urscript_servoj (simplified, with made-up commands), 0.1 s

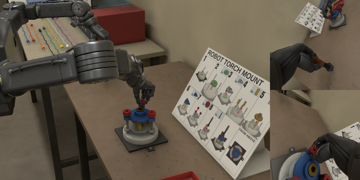R joints 109 27 -123 102 75 -32 44, 541 -18 118, 0 0 -100, 73 68 0, 18, tips 10 27 103, 20 59 106, 4 56 105, -8 35 47, -18 35 43. L joints 103 87 -99 110 104 -58 -21, 464 361 189, 0 0 -100, -76 65 0, 15, tips 14 -24 105, 17 -53 106, 4 -50 105, -10 -45 102, -23 -46 92. Torso joints 704. Base. Camera 260 -1041 715, 22 86 -46, 97 -26 -2
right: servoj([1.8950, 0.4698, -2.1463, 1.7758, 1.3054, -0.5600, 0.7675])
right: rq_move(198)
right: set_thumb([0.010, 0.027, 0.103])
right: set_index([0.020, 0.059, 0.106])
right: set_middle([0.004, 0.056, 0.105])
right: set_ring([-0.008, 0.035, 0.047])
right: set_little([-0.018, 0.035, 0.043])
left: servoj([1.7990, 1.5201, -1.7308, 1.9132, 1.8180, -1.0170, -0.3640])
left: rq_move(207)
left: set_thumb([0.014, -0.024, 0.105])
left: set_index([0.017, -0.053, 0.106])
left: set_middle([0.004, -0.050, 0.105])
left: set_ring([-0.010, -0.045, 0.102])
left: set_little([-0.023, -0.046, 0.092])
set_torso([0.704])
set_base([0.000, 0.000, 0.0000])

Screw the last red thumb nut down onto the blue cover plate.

right: servoj([1.8873, 0.4231, -2.1081, 1.8491, 1.0467, -0.8293, 1.3472])
right: rq_move(245)
right: set_thumb([0.017, 0.053, 0.092])
right: set_index([0.017, 0.040, 0.099])
right: set_middle([0.005, 0.039, 0.098])
right: set_ring([-0.009, 0.036, 0.047])
left: servoj([1.8023, 1.5235, -1.7279, 1.9192, 1.8164, -1.0208, -0.3598])
left: rq_move(255)
left: set_thumb([0.015, -0.039, 0.101])
left: set_index([0.017, -0.039, 0.102])
left: set_middle([0.003, -0.049, 0.105])
set_base([0.000, 0.000, 0.0001])
